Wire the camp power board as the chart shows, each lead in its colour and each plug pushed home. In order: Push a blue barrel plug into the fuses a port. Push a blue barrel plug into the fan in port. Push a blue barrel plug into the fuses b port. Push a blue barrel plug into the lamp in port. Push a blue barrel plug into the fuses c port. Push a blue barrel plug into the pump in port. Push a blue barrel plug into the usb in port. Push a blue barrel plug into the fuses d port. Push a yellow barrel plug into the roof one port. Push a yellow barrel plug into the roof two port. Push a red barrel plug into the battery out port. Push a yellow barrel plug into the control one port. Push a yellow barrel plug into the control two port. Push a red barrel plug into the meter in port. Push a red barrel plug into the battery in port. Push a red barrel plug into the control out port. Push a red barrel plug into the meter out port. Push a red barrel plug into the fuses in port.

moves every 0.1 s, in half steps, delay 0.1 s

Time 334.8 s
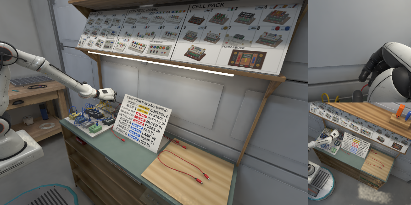C524 R411618531497578562584468544009t525544655i525589657m508561605r486557594l470555585e326520417

R494500392474486467500
R494502390472486468500
R492504391470486470500
R494504390470486470500
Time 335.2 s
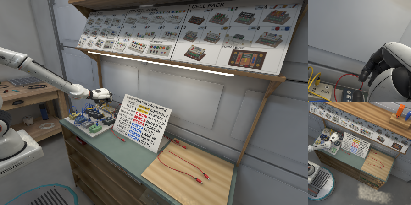C524 R411617507514587547568457559009t525544655i525589657m508561605r486557594l470555585e315517406

R503508392468488471500
R514514396466490471500
R533520406465490474500
R553526415466488477500
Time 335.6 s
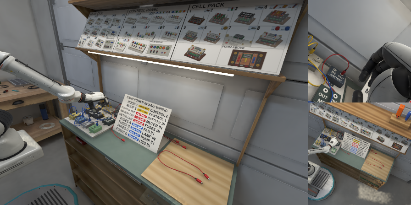C524 R413619482532590530552457574009t525544655i525589657m508561605r486557594l470555585e304516398

R570532425464486480500
R581536435462486480500
R586536440462484480500
R584534440465482482500
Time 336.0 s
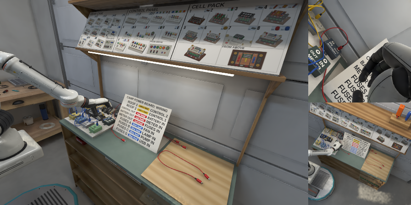C524 R428626464545589510537471588009t525544655i525589657m508561605r486557594l470555585e312516401

R580534441467480481500
R577532444469482483500
R567526453474484486500
R553520463479486489500
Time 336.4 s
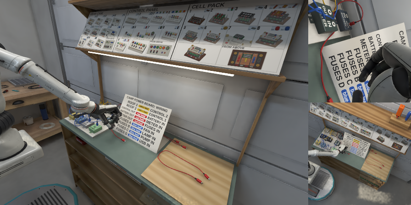C524 R447633451556583496521490597009t525544655i525589657m508561605r486557594l470555585e328519404

R528510479488492493500
hold
R498496500
hold
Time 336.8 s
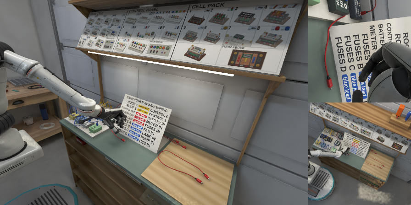C524 R455636446561579492513499599009t525544655i525589657m508561605r486557594l470555585e334521404

hold
hold
hold
R498496500
hold
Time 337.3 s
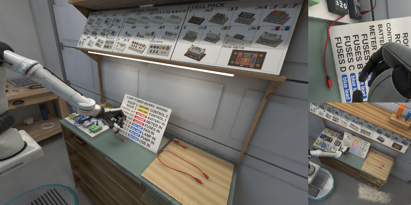C524 R455636446561579492514499599009t525544655i525589657m508561605r486557594l470555585e334521404

R498498500
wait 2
R500506500501500498500t500498500i500502500
R500516502503498495500
R503522503504498493500
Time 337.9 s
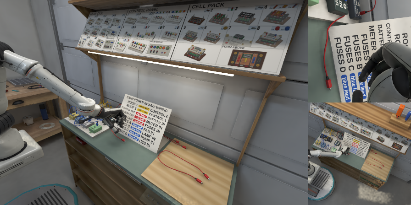C524 R455636446562578493514498599010t525544655i525589657m508561605r486557594l470555585e334521404

R505526503504498491500
R505528503504498491500
R503528503503500489500
R503528503502500489500
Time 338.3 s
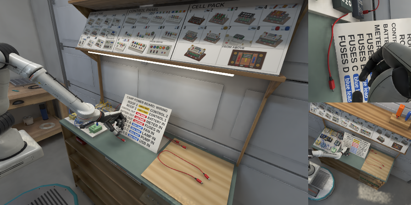C524 R457642447566575496512495599012t524543655i525591657m508561605r486557594l470555585e339523404

R503528503499500488500
R503528503497502488500
R501530504497502488500
R501530504495502489500
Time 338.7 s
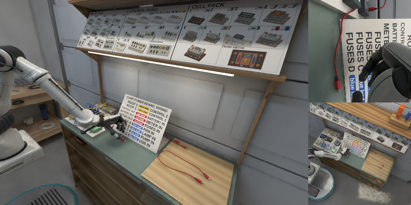C524 R458648448572569495513494599012t524543655i525591657m508561605r486557594l470555585e344525406

R501530504493502489500
R501534504494502491500
R500538502495502495500
R500534500496500499500
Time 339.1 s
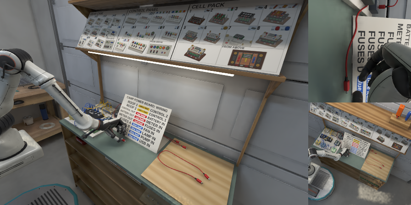C524 R459655449577564491514497599012t524543655i525591657m508561605r486557594l470555585e349528408

R498524500
R498514500499500502500
Ri499501500
hold
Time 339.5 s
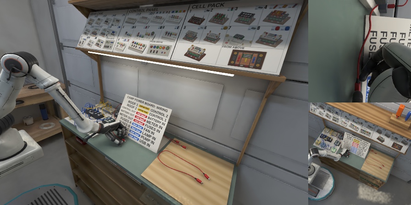C524 R459661449577563490514499599012t524543654i525590657m508561605r486557594l470555585e353530410

R500500500500500500500
hold
Rt501503500i500498500
Rt501505500i501495500
hold
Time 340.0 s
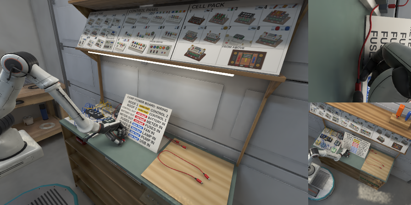C524 R459661449576564489514499599011t524544654i525590657m508561605r486557594l470555585e353530410

Ri500495500
Rt500502501i500495500
Ri500495500
Rt500503500i501494500
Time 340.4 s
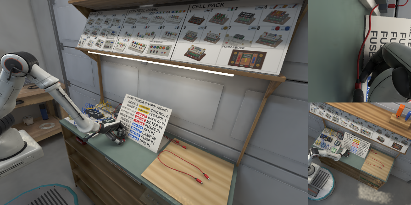C524 R459661449576564489514499599004t524548655i525585657m508561605r486557594l470555585e353530410

Rt500504500i501494500
Ri501494500
Rt500499500i500497499
Rt501503498i501495497m500501499r500500498l500500499
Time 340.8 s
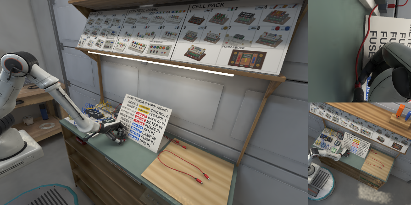C524 R459661449577564490514499599000t524550655i526581658m508561605r486557594l470555585e353530410

Rt502508495i502491494m500500496r500500496l500500496
Rt502512494i502488493m500500495r500500496l501500496
Ri502489495m500500495r500500496l501501496
Rt502512495m500500495r500500496l501501496
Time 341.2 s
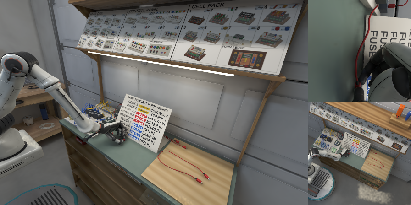C524 R459661449576564489514499599000t524551654i526579655m509561600r486557590l470555581e353531410

Rm500500496r500500496
Rm500500496r500501496l500501497
R498496499t502513494i502488495m500500496r500501496l500501497
R498476499501500496500t502514493i502487494m500500496r499501496l500501497
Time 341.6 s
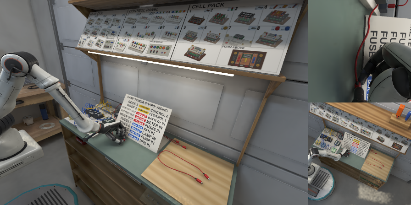C524 R459661449576564489514499599000t524551654i527579656m509562595r487557585l470557576e353530410

R498450499502498491500i501488494m500501496r499501496l500501497
R496424499509492487500t502509496i500492497
R495414495515486486500t502508496i501494497m500502498r500502498l500501498
R493418496517476486500t502510495i501492496m500502498l500501499
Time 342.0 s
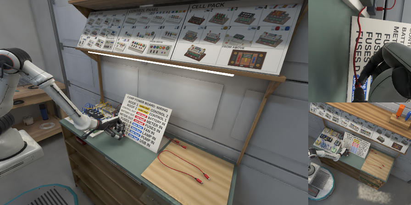C524 R459649449581558496510494599000t524551654i526579657m509563590r486558581l469558573e347527408

R487432499520468489500t503511495i502490495r500502499
R479444505519462493500t503513494i502489494r499502499
R472454511516458498500t503514493i503488493
R465464517511454502500t503516492i503486493
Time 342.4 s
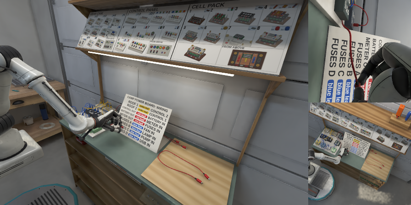C524 R455634451583551523485481597000t524551654i526579656m509564588r486560579l469559572e343524401

R460472520505450505500
R460478522500446508500
R461484524496442509500
R463488525490442509500
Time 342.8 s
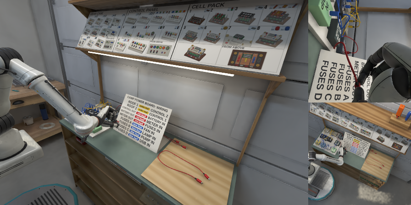C524 R446628457566553553450477584000t524552654i527579657m509564588r485561579l469559572e347526398

R468488528483442506500
R470488530478442503500
R474488529474444502500
R477486532471446499500
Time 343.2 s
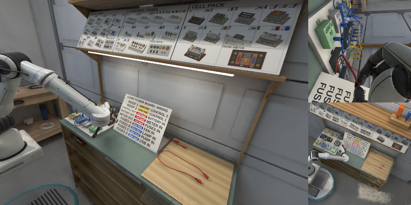C524 R437626464538563568420486558000t524552654i527579657m509564588r485561579l469559572e354530400

R480486536468446497500
R482486537466448494500
R485488539463452491500
R484486543460454489500
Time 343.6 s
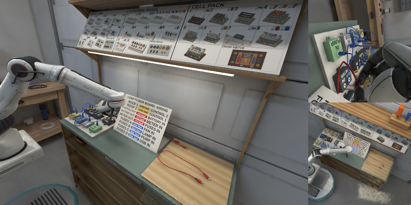C524 R432624471515578561403500524000t524552654i527579657m509564588r485561579l469559572e360535408

R486486545458454488500
R487486546455456484500
R487488546454460480500
R485488549454460478500
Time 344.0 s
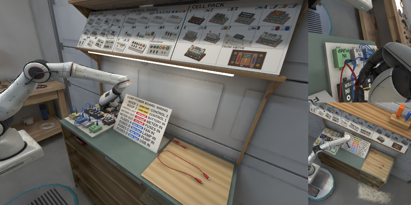C524 R428622479507593537402513488000t524552654i527579657m509564588r485561579l469559572e362540422

R486490551451462477500
R486492551451466475500
R484498551450468473500
R483506549450468471500
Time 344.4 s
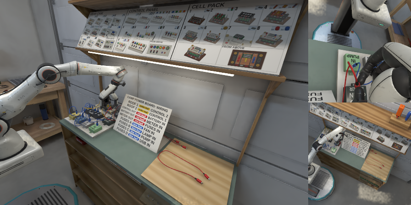C524 R426620488518598505412519456000t524552654i527579657m509564588r485561579l469559572e360547439

R483514549447468470500t504516492i501487493
R484526545448470472500
R483542541448474473500
R489564530454478478500
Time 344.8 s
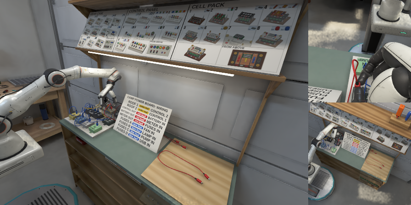C524 R424624497540588475429513431000t524551654i526579657m509564588r485561579l469559572e354557457

R492580518461482485500
R497574505476490494500
R498560500490496500500
R500532498
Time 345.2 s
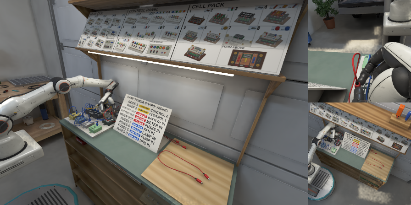C524 R423639499551576460437500422000t524551654i526579657m509564588r485561579l469559572e352573468

R500510500500500500500
hold
R500498498t504512494i502491496
Rt504508496i501495498r500501499l500501499
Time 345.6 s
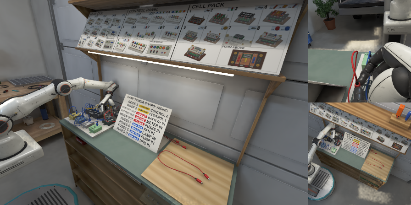C524 R423642500550576459438500422000t524551654i526579657m509564588r485561579l469559572e352577470

R499502496
R499512496l501500500
R497522495502500501500t502508496
R497524495
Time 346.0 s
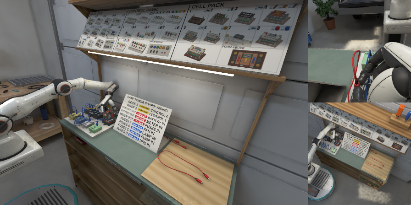C524 R423644499550576460437500422000t526551654i526579657m509564588r486561579l468560571e352577470

R499516496t501509496i501493497
R500514498t501508496i501494497
R500514498
R500516498t500509496i501493497
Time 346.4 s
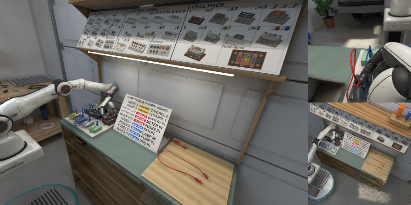C524 R423648499550577460437500422000t527551654i526579657m509564588r486561579l469560572e353577470

R499516496t499510496i502490495
R499512496t498511495i502489494
Rt499513495i502488494
Rt500515494i503486493
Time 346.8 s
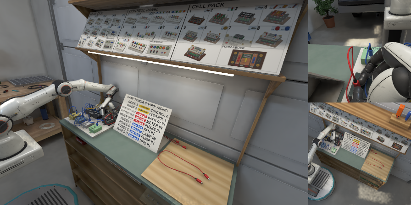C524 R423650499550577460438500422000t526551654i526579656m509564588r486561579l469560572e353578470

Rt500516493i503485492
R499506496
R499514496
R499522496
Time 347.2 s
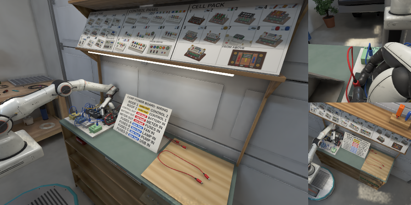C524 R423650499550577460438500422000t526551654i526579656m509564588r486561579l469560572e353578470

R499526496
R501522496
R501518496
hold
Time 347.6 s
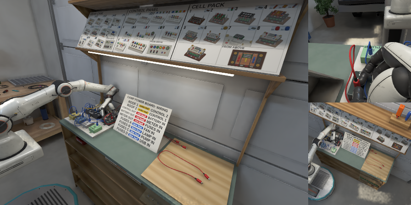C524 R423651499550577461438500422000t526551654i526579656m509564588r486561579l469560572e353579470

R501510496
R501504496
R501502496
hold
hold
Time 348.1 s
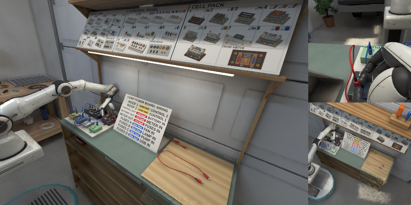C524 R423651499550577460438500422000t526551654i526579656m509564588r486561579l469560572e353579470

R501502496t500514493i502487493m500499502r500499501l501499501
R501500496t499507497i501495497m500501505r500498506l501498505
Rt499499500i500504500m500498512r500497511l502497510
R501496496t499497501i499507501m500498513r500497511l501498507
R502472493t499496501i499507501r500499505l500499503
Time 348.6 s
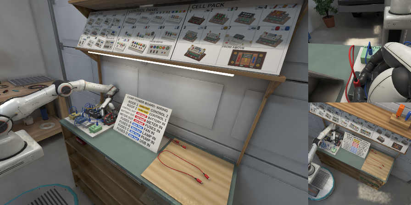C524 R423651499550577460438500422000t525551654i526581656m509563597r486558587l470557579e353579470

R504448491m500499505r500500505l500500502
R502456493i500501500m500500503r500500504l500500502
Ri500499500r500500503l500500502
Rl500500502
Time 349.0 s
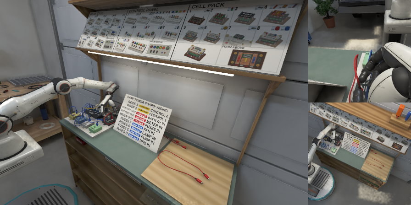C524 R423643498550577461438500422006t524547655i525587657m509561605r486557594l469556582e353574468

Rt500501500
hold
Rl501499501
R499498496
hold
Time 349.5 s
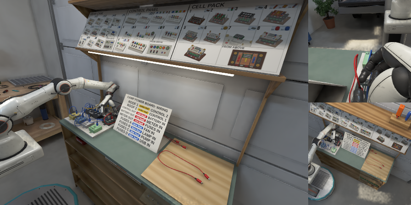C524 R423644498550577460438500422005t524548655i525586657m509562605r486557594l470556584e353575469

R499498496
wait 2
Rt500502500i500497500
Rt500505500i500495500
Ri500494500
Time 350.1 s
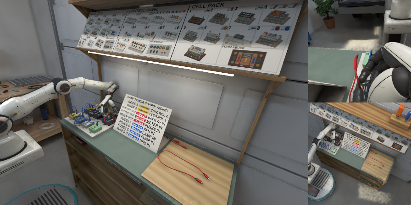C524 R423644498550577460438500422003t524549655i525585657m509562605r486557594l470555585e353575468

Rt500504500i501494500
Rt500498500i501494500
Ri501494499
Rt500500499i500498499
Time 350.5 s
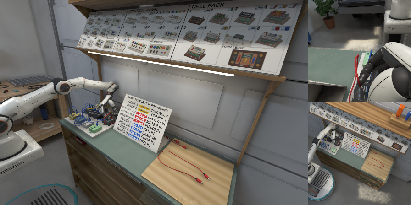C524 R423644498550577460438500422000t524551655i526578657m509562605r486557594l470555585e353575469

Rt501507497i501495497m500500498r500500498l500500498
Rt501512495i501492495m500499495r500500496l501500496
Rr500500496l501501496
Rm500500495r500500496l501501496
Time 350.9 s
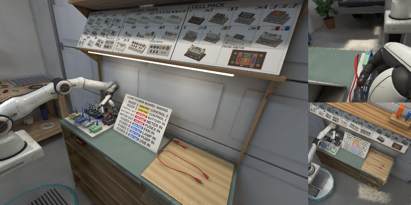C524 R423644498550577460438500422000t524551655i526576657m509561602r486557591l470555582e353575469

Rt502512495i502490495m500500495r500500496l501501496
Rt502514494i502489494r500500496
Rt502515493i503488493m500500496r500501496l500501497
Rm500500496r500501496l500501497
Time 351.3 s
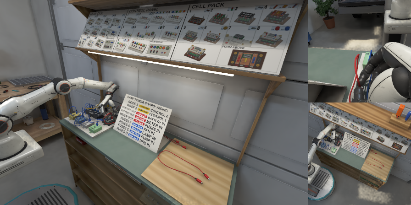C524 R423644498550577460438500422000t524551655i526576657m509561596r486557586l470557577e353574468

Ri502488493
Rt501510495i500493495m500500501r500500501l501499501
Rt500502498i499502498m500500508r500499506l501498505
Rt500497499i498509500m499501511l500499505
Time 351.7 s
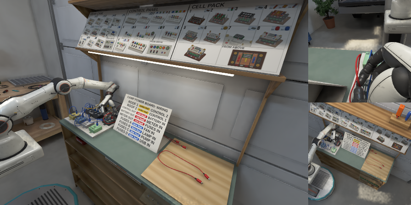C524 R424644498550577460438500422000t525552655i527576656m509561594r486557585l470557576e353574468

Rt499496500i498510501m499501509l500499503
Rt500495500i498508501m500500503r500500503l500499502
Rt500498500i499503500m500500502r500500503l500500502
Rr500500503l500500503
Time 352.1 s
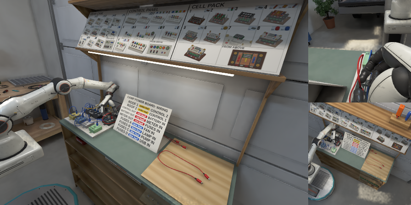C524 R423644498550577460438500422005t524548654i525586657m509561604r486557590l470555581e353574468

Ri500499500r499500503
Rl500500503
hold
R500496498
R500494498l501500500
hold
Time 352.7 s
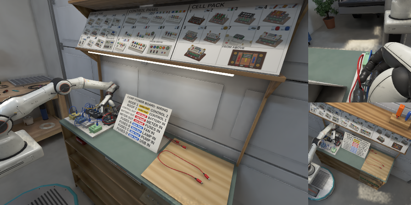C524 R423644498550577460438500422005t524548654i525586657m509561605r486557594l469555585e353575468

hold
hold
Rt500505500i501495500
hold
Ri500495500
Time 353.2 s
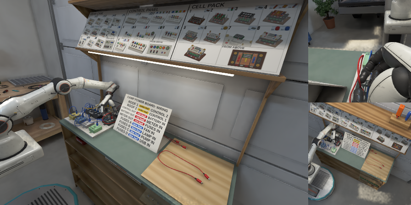C524 R423643498550577460438500422001t524550654i526584657m509561605r486557594l470555585e353574468

Rt500503500i500495500
Ri500495500
Rt500503500i501495500
Rt500504500i501494499
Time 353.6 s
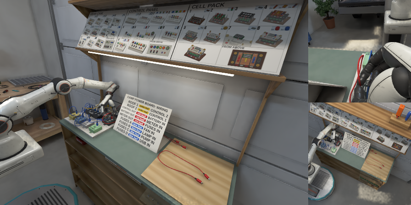C524 R423643498550577460438500422000t524554654i526578657m509561605r486557594l470555585e353574468

Rt500499500i500499499
Rt500504498i500495497m500500499r500501498l500500499
Rt501509496i502491495m500500496r500500496l501500496
Rt501512494i502487493m500499495r500500496
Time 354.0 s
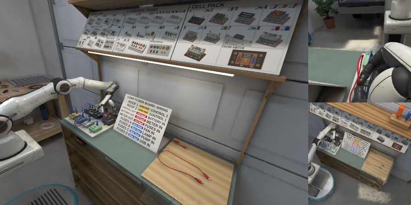C524 R423643498550577460438500422000t525554655i526577657m509561605r486557593l470555584e353574468

Rm500500495r500500496l501501496
Rm500500495r500500496l501501496
Rt501508497i502492496m500500496r500501496
Rt500506497i501495497m500500496r500501496l500501497
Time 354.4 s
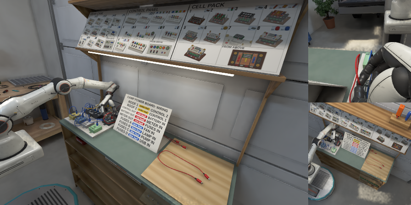C524 R424643498550577460438500422000t525555654i526575657m509561598r486557587l470556578e353574468

Rm500500496r500501496l500501497
Ri501494497m500500496r500501496l500501497
Rm500500496r500501496l500501497
R499506496
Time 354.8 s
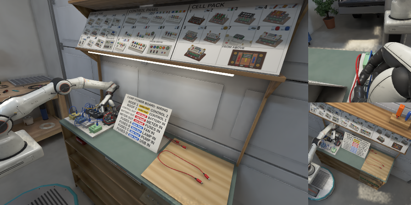C524 R423643498550577460438500422000t525555654i526576657m509561593r486558582l470558575e353574468

R499520496m500502498r499502498l500501498
R500530498m500502498l500501499
R498534499t500508497i501493496r499502499
R498530499t500509497i501492496m500501499r500502499
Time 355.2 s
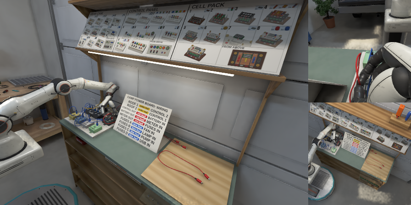C524 R424646498550577460438500422000t526554653i527575656m509563590r486560580l469559572e353575469

Rt500510497i502490496
R497518497t500511497i502489496
R497504497t500513496i502488495
R497498497
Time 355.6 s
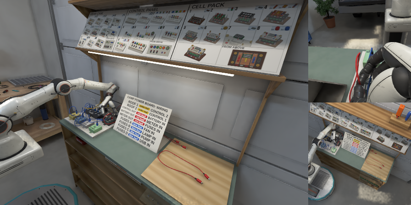C524 R424646498550577461438500422000t527554653i527575655m509564589r486561579l469559572e353576469

hold
hold
hold
R498502499t500511496i502491495m500500501r500500501l500500501
R498500499t499502498i500500498m500500503r500497504l501499502
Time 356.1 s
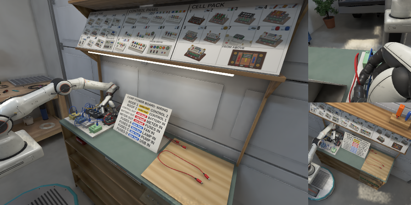C524 R424645498550577460438500422000t526555654i527575656m509564589r486561579l469559572e353575469

Rt498493501i498510500m500498512r500499507l501498506
R496500499t498490501i498513501m499500511r500498508l501497506
R496498499t498489502i498512501m500499505
R492494502500498500500t499491502i499505501m500500503r500500503l500500502
